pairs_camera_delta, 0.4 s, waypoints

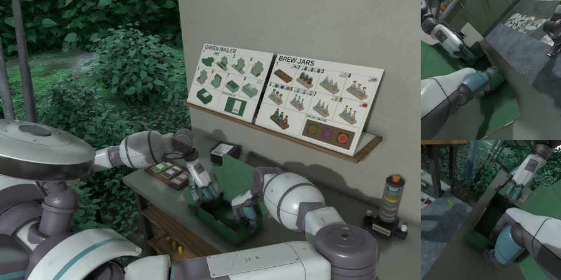R 136 323 1232, 17 92 34, -63 -16 76, 10, tips 22 36 152, 24 80 153, 9 54 87. L -42 226 1408, 1 70 72, -68 -52 51, 0, tips 83 -118 99, 33 -101 130, 7 -105 138. Camera 918, -7 -88 -46

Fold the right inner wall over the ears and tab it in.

R: position x=+4 y=+3 z=-2 rotation rx=-0.2 ry=+0.0 rz=+0.0 grip=-10 thumb thumb_x=+1 thumb_y=+10 thumb_z=-2 index index_x=+1 index_y=-11 index_z=-3 middle middle_x=+0 middle_y=+0 middle_z=-1 | L: position x=-1 y=+6 z=+6 rotation rx=+1.3 ry=-0.6 rz=+1.2 thumb thumb_x=+0 thumb_y=-1 thumb_z=+0 index index_x=+1 index_y=-1 index_z=+1 middle middle_x=-1 middle_y=-2 middle_z=+1
